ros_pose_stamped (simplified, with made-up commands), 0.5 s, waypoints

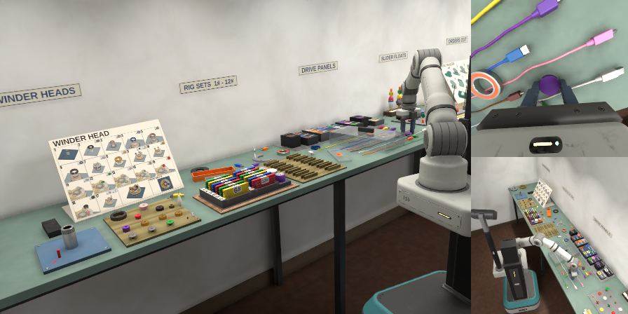R -324 -548 7, 0 0 -100, -99 12 0, 42. Base. Camera 1124 906 509, -32 -90 -28, -93 35 -8
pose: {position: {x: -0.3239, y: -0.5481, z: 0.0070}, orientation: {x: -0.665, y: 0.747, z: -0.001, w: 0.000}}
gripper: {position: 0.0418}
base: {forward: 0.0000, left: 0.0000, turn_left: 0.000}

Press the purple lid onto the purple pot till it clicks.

pose: {position: {x: -0.3170, y: -0.5448, z: 0.0731}, orientation: {x: -0.665, y: 0.747, z: -0.001, w: 0.000}}
gripper: {position: 0.0319}
base: {forward: -0.0001, left: 0.0000, turn_left: 0.000}
